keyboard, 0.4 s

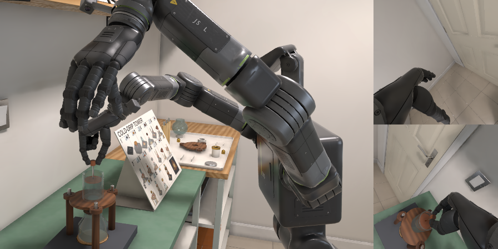R -229 344 978, -4 100 0, -97 -4 -26, 2, tips 16 34 124, 16 59 126, 7 44 67, -10 41 59, -21 41 53. L -133 130 581, 0 100 0, 43 0 90, 96, tips 15 12 123, 21 -106 124, 4 -106 125, -13 -107 122, -28 -104 102. Base. Camera 597, 1 23 97, 100 -6 0

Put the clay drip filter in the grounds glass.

R> f10 w1 x2
